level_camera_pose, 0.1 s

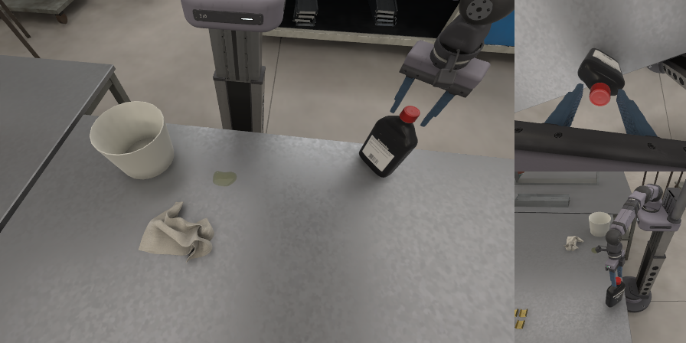R 374 436 436, 14 98 14, -78 2 63, 64. Camera 661, 0 85 53, 100 0 0
R593609359514598514422502563064

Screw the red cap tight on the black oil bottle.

R593608359513599507409509540064
